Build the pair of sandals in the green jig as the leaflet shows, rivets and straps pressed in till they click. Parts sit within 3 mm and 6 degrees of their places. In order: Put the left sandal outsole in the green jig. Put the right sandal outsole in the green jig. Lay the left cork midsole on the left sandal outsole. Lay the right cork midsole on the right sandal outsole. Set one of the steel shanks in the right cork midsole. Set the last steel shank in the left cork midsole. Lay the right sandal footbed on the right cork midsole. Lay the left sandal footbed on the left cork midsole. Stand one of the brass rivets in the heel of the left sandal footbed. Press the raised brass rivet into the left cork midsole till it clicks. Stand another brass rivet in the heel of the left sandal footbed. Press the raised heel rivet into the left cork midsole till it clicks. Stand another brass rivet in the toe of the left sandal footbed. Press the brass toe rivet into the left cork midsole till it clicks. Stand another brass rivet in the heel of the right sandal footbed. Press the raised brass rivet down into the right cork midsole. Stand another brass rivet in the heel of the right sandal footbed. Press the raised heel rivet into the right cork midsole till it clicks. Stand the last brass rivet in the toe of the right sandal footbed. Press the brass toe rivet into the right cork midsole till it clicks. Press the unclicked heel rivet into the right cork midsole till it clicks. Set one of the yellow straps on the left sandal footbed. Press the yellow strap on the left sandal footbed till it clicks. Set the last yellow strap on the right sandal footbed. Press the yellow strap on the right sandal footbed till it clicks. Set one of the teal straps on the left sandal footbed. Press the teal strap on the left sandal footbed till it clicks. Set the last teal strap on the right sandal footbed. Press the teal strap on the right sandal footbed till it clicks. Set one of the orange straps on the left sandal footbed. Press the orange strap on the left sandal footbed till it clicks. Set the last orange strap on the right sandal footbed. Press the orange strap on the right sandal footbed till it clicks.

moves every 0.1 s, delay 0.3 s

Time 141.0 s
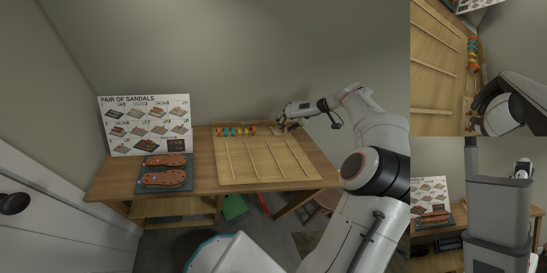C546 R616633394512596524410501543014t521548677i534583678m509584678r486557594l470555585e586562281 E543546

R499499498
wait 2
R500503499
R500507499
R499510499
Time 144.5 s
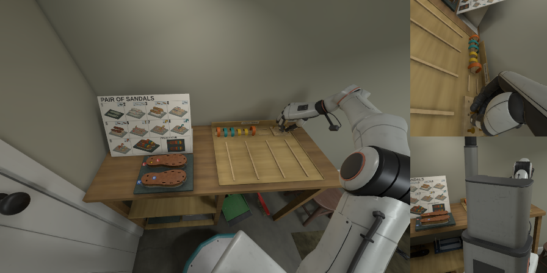C546 R615635394512596524410501543000t521556676i533579678m508576677r486558582l469558574e586562281 E543546

R458492488
R452498486
R450498485t500506498i500497499
R450499485r499501499
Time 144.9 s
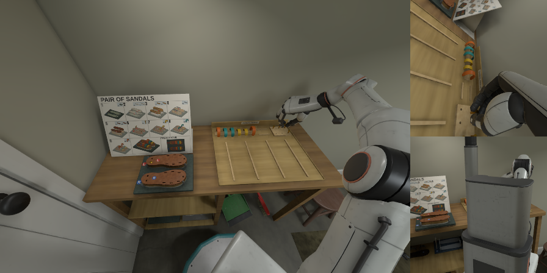C546 R609625392512596524410501543000t521556676i533579678m508576677r486559582l469559574e581557277 E543546

R450499485t500507498r499501498l500500499
R450498485m500497499
R450498484i499497499r500501498l500501498
R450499485t501506498
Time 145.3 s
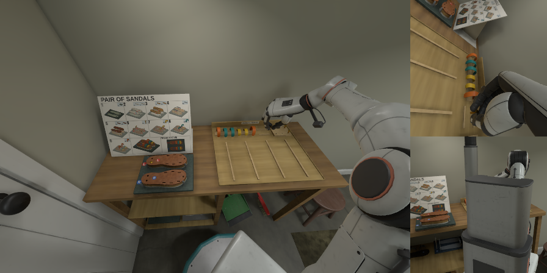C546 R587625386513596524410501543000t521557676i534579678m508576677r486560582l469559574e570546267 E543546

R451499485
R450498485
R450498484
R451498485
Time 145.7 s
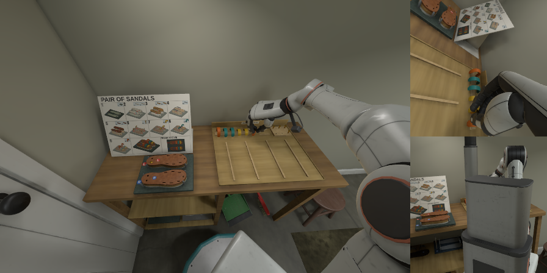C546 R565625380513596524410502543000t521557676i534579678m509576677r486561580l468560573e561540258 E543546

R451498485
R449499485
R450499485
R451499485
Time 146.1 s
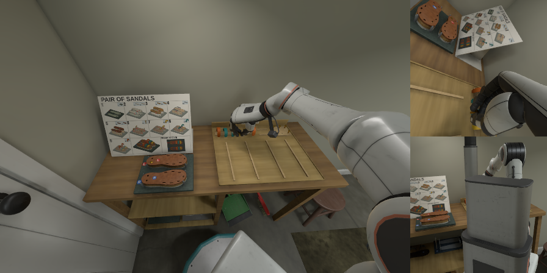C546 R544625373513596524410502543000t522557676i534579678m509575677r486561580l468560572e555537249 E543546

R451498485
R450499485500500502500
R451499486
R450499485
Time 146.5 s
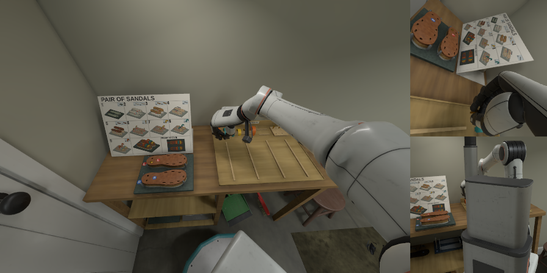C546 R522625367513596524410502543000t522557676i534579678m509575677r486561580l468560572e551535242 E543546

R450499485
R451499485
R451499486
R451498486
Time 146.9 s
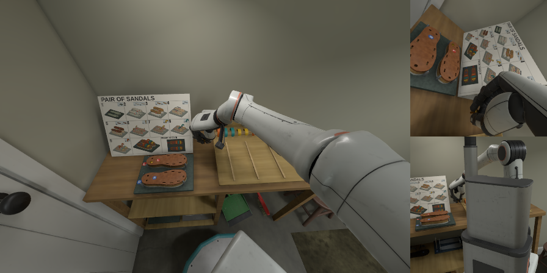C546 R500625361513596523410501543000t522557676i534579678m509575677r486561580l468560572e549535239 E543546

R451499485
R450499485
R451499486
R453499486
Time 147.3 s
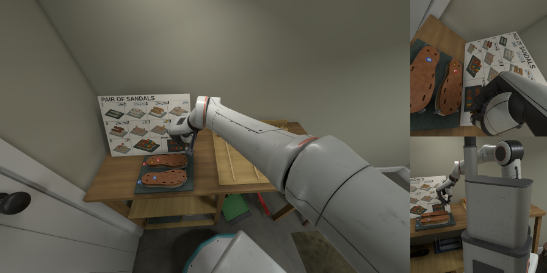C546 R478625354513596524410502543000t522557676i534579678m509575677r486561580l468560572e546535240 E543546

R456499487t499505499r500501499
R462500489
R469502490
R479505493
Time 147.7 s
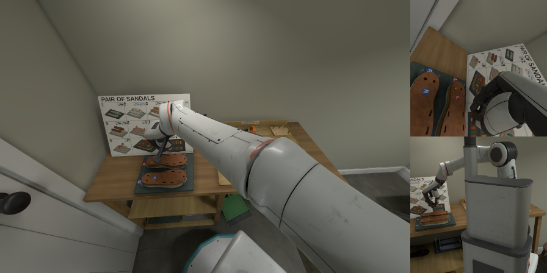C546 R454625347513596524410502543000t522557676i534579678m509575677r486561580l468560572e539537243 E543546

R487507496t500506498i499496499
R495504498t500504498i500497499m500498499r500499501l501499501
R499501499r500499502l501499502
Rt501504499
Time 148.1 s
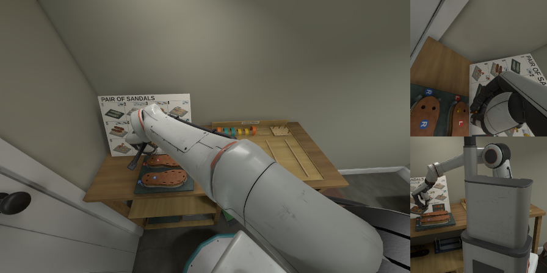C546 R442626344513596524410502543000t521557676i534579678m509575677r486561579l468560572e535538245 E543546

Rr500499502l501499502
hold
hold
R502499500
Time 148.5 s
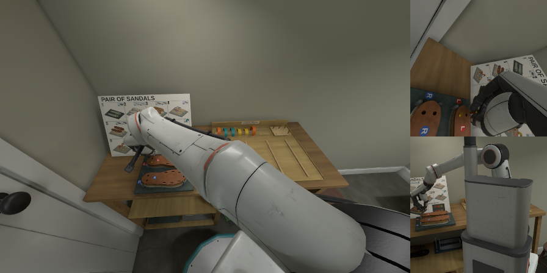C546 R440628343512596524410501543000t521557676i534578678m509575677r486560581l469559574e534538246 E543546

hold
R502499500
hold
hold
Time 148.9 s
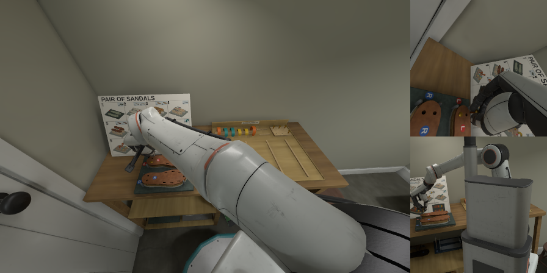C546 R441628344512596524410501543000t521557676i534579678m509575677r486559582l469558575e534538246 E543546

hold
R500502499499499497500
R499504497499500494500
R499504497499500493500
R499503497499500494500
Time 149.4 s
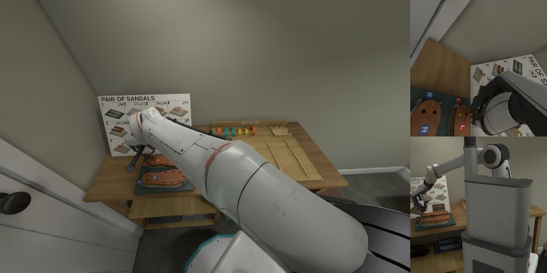C546 R441628344512596524410501543000t521557676i534579678m509575677r486559582l469558575e534538246 E543546

R500503500499500496500
R501503501
R501501501
R501502500
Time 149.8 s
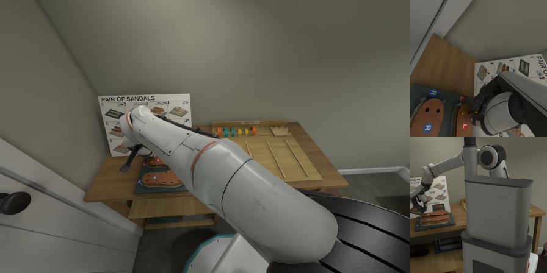C546 R441630343521595522410510543000t521557676i534579678m509575677r486559582l469558575e531539248 E543546

R501502500
R501502499
R501502499
R501502500
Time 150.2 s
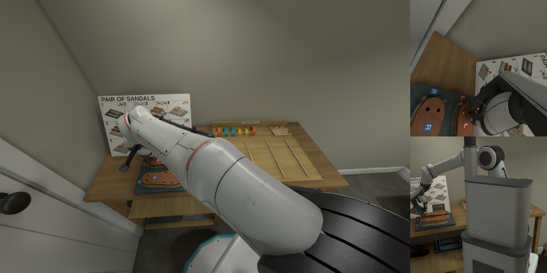C546 R441631343522595522410511542000t521557676i534579678m509575677r486559582l469558575e530540249 E543546

hold
hold
hold
Rt500503499i499498500m501500500r500500501l501500501
